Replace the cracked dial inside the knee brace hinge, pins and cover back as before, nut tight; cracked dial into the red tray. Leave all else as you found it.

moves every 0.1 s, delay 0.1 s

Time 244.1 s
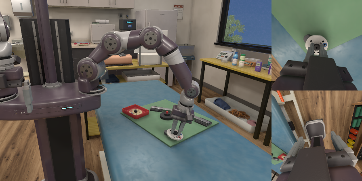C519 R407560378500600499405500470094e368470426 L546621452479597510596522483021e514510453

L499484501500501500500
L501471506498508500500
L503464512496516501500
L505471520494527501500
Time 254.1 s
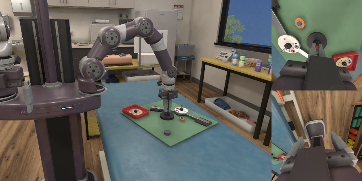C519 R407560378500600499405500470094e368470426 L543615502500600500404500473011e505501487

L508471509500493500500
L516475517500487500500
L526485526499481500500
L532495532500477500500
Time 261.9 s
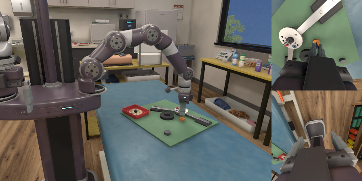C519 R407560378500600499405500470094e368470426 L562615492500600500486500401010e514509481

L496469516500485501500
L495479526500475501500
L495490535500466500500
L494501540500462500500
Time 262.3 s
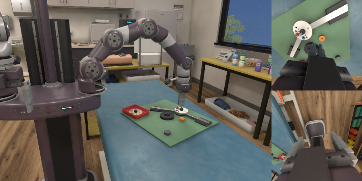C519 R407560378500600499405500470094e368470426 L561604500500600500513500401010e509502483

L494507537500465500500
L495515524500477500500
L497521510500490500500
L499518502
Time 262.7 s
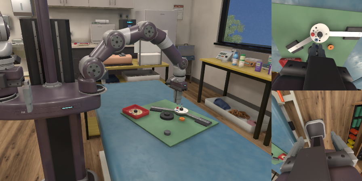C519 R407560378500600499405500470094e368470426 L559609513500600499552500415010e509505491

L500511500
L499504500
hold
hold
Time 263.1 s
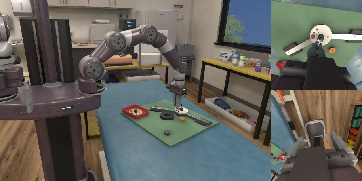C519 R407560378500600499405500470094e368470426 L559613513500600500553500415010e511509492

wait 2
L500501500
L499504499
L499505499
L500505499
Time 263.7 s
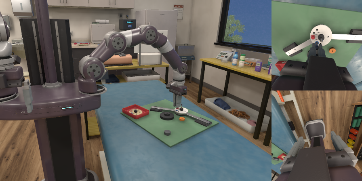C519 R407560378500600499405500470094e368470426 L559614513500600500553500415010e511510492

L500504500
L499505500
L499505500
L499505500
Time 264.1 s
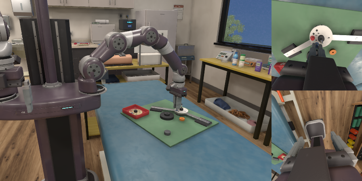C519 R407560378500600499405500470094e368470426 L559616513500600500553500415010e512511493

L499504500
L499504500
hold
hold
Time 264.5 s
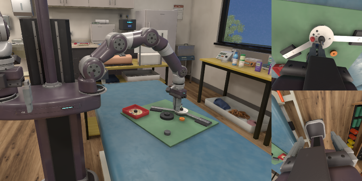C519 R407560378500600499405500470094e368470426 L559619513500600500553500415010e512513493

hold
L500499499501500500510
hold
hold
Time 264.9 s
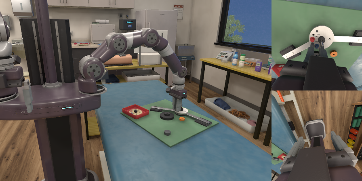C519 R407560378500600499405500470094e368470426 L559619513500600500553500415020e512513493

L499499500
L499496500
L498490500
L497480499500499500500
L496468498500497500500
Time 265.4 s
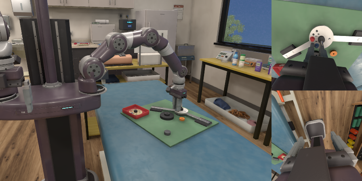C519 R407560378500600499405500470094e368470426 L559618513500600501553501415020e512512492

L487468491500488500517
L472480480499475500500
L464495475499467500518
L467505476500465500500
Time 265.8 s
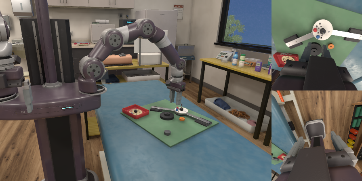C519 R407560378500600499405500470094e368470426 L553607509500600500567500426037e506501489

L477511483500470500500
L488513491499479500500
L495510497499489501500
hold
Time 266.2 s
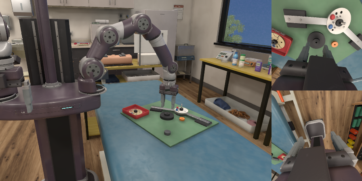C519 R407560378500600499405500470094e368470426 L543610502501600501592500460047e503498486

L499500500500499500500
hold
hold
L499504499
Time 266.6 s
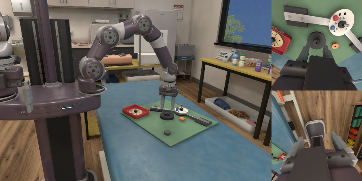C519 R407560378500600499405500470094e368470426 L543612502500600500593500464047e503499486

L499509499
L499516500
L499519500
L499516500
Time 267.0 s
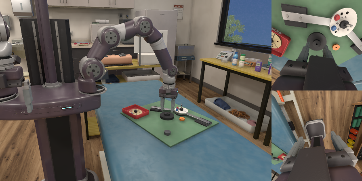C519 R407560378500600499405500470094e368470426 L543616502500600500593500463047e505501487

L500510500
L499504500
hold
hold
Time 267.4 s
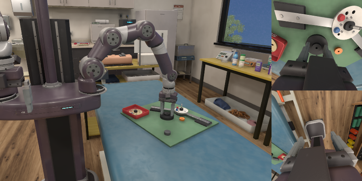C519 R407560378500600499405500470094e368470426 L543621502500600500593500463047e507505488

L500499500500500500478
hold
hold
hold
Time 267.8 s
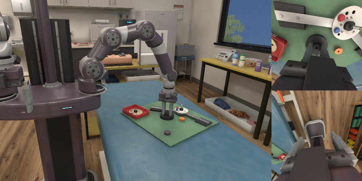C519 R407560378500600499405500470094e368470426 L543621502500600500593500463029e507505488

hold
L499499499500500500495
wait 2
L499499500
L499498500
L499492500
L499483500
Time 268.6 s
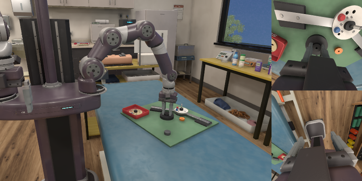C519 R407560378500600499405500470094e368470426 L543621502500600500593500463029e507505487

L499468499
L502457501500498500500
L513459507500486500500
L527470515499473500500
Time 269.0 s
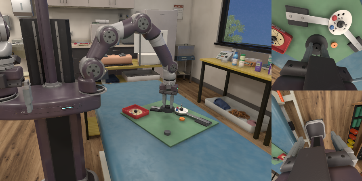C519 R407560378500600499405500470094e368470426 L545605503500600501596500471029e501496486

L537484521499464500500
L541494523500460500500
L539500521500462499500
L533503518500467499500
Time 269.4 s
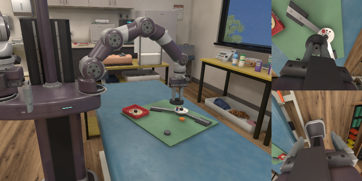C519 R407560378500600499405500470094e368470426 L559602511499600500598501518029e507501489

L519506511500480499500
L507509504501492499500
hold
L499502499
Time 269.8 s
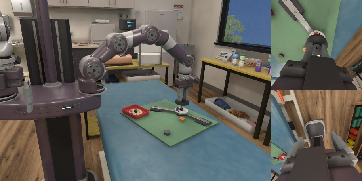C519 R407560378500600499405500470094e368470426 L566605515500600500591500542029e512509492

L499499500
hold
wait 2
L499500500
L499502500
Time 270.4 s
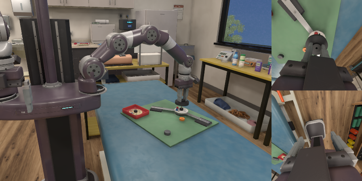C519 R407560378500600499405500470094e368470426 L566605515500600500591500541029e512510492

L499504500
L500504500
L500504500
L499504500
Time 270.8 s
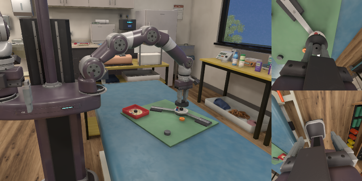C519 R407560378500600499405500470094e368470426 L566607515500600500591500541029e513511492

L498505500
L499505500
L499505499
L499504499
